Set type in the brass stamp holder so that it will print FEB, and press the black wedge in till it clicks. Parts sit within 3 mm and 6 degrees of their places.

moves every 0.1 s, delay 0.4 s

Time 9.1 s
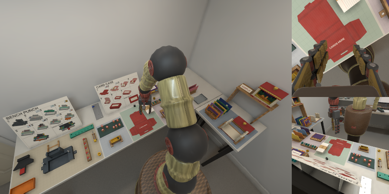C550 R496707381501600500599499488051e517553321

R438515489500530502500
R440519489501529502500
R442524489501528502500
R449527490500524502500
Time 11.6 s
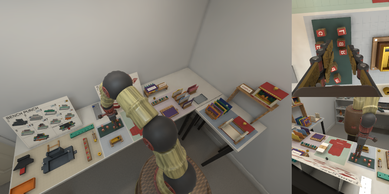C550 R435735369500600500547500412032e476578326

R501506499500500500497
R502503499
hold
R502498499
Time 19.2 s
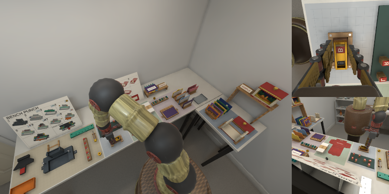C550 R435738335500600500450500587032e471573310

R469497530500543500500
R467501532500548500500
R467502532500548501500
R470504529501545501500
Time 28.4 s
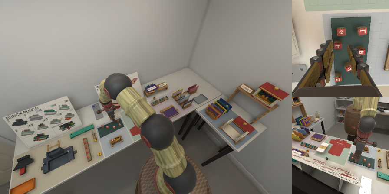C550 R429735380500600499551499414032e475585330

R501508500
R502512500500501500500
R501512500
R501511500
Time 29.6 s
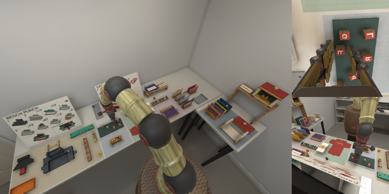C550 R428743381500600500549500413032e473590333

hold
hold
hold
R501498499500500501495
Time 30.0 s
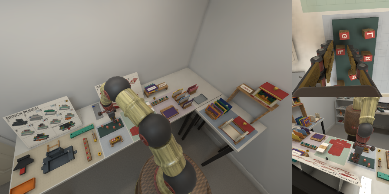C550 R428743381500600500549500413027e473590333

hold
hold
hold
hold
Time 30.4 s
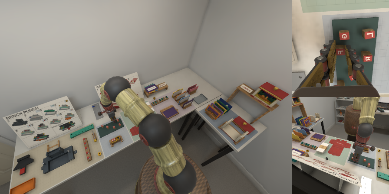C550 R428743381500600500549500413019e473590333

hold
R501493500
R502486500
R502473499
R503465495
R507468481499499499500
R513478466498499498500
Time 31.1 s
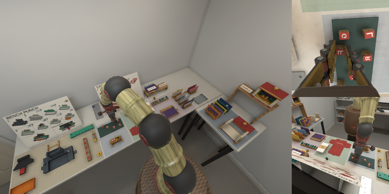C550 R428742381500600500549500413019e473590332

R518489452497499498500
R520495445497500499500
R522499442497500498500
R521499444497499498500
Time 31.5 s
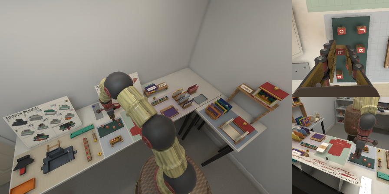C550 R429731378499600500549500413019e476580328

R519501451497499499500
R515504460497500499500
R510508477
R504511491
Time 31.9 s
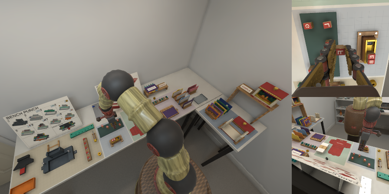C550 R437728357502600497550497413019e479571318

R501509499
R501504500
hold
hold
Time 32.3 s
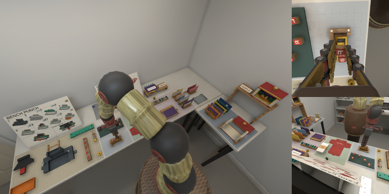C550 R443730341504600495550493414019e478569313

hold
hold
hold
hold
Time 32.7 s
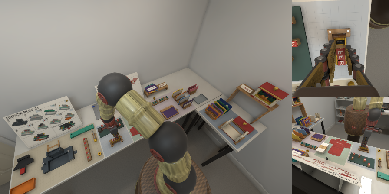C550 R443733340504600494550493414019e478570313

R500500499
R498502498500500501500
R498504498
R500504499
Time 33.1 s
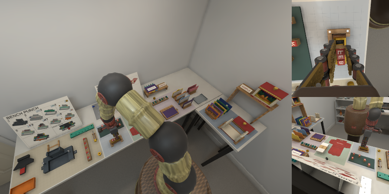C550 R443733340504600494550493414019e478570313

R501504499
R501503499
R501503499502500501500
R501503498503500502500
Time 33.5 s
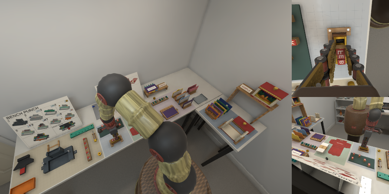C550 R442734340503600494550493414019e477571314

R501503498503500502500
R502502498502500501500
hold
hold
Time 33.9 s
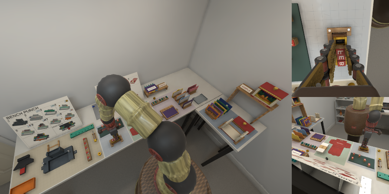C550 R442736340503600495550494414019e476573314

R501500500500500500500
hold
hold
R501500500500500500513
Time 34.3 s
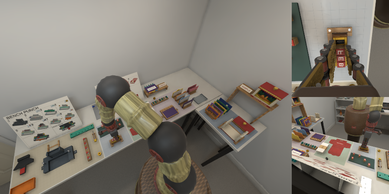C550 R442738339501600498550498413019e476573313

hold
hold
hold
hold
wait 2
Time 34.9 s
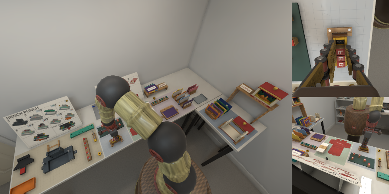C550 R442738340501600498550498414019e475573313

R502497499
hold
hold
hold
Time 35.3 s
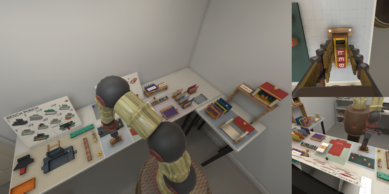C550 R442738339501600498550498414032e475573313

R501493500
R502487501
R505481511500498501500
R510480523500496500500
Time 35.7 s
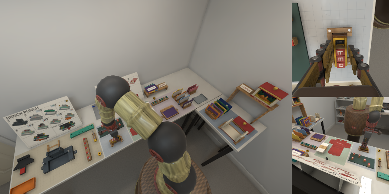C550 R442738339501600498550498414032e475573313

R515487539500489500500
R519495551501482500500
R521500557501478500500
R521500558501476500500
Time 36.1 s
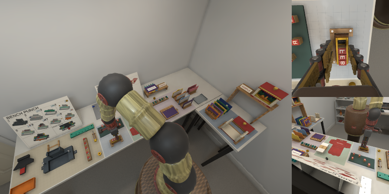C550 R443733343500600498552498414032e478570313

R522499557501474500500
R521498557502474500500
R522499556501475500500
R522500557501475500500
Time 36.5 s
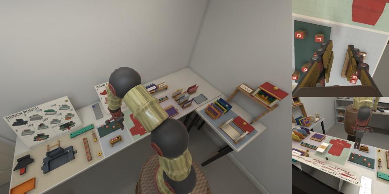C550 R450731363500600498572498430032e484571321

R521501558502474500500
R521503557502474500500
R521505556501475500500
R521507554501476500500
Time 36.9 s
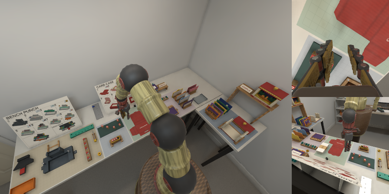C550 R458731387500600498592499461032e490576333

R518507548501482500500
R515506540501488500500
R510504527502494500500
R506502516
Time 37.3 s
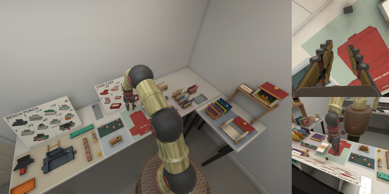C550 R466734410500600499600500496032e496585345

R503500506
hold
hold
R500498499500500500500
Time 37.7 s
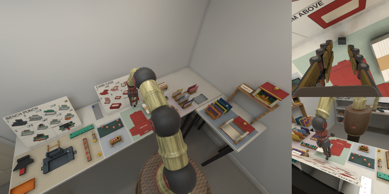C550 R471737425500600499599500512032e500594353

hold
hold
hold
hold
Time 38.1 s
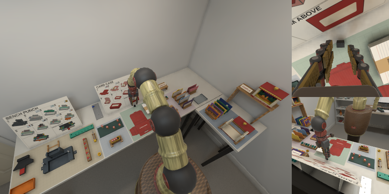C550 R472737426500600500599500512032e500595354

R499498498
hold
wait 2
R501503499
R501508498
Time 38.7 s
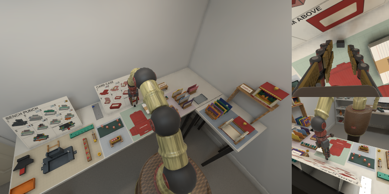C550 R472737426500600500599500512032e500595354

R502513498500501500500
R501513499
R501511499
R500508498
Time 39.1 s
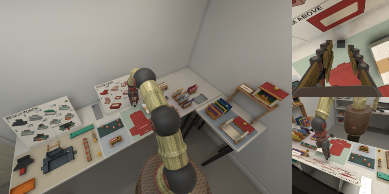C550 R472738426500600500599500512032e500596354

R501504498
hold
hold
R500498499500500500483
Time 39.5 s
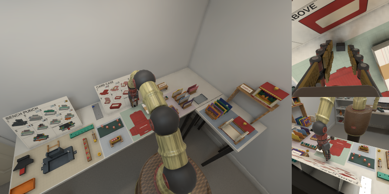C550 R472744426500600500599500511032e500600355

hold
hold
hold
hold
hold
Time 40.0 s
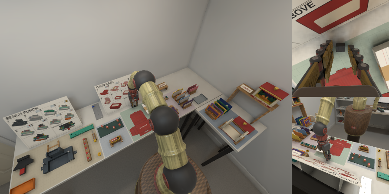C550 R472745426500600500599500511032e499601356

hold
hold
hold
hold
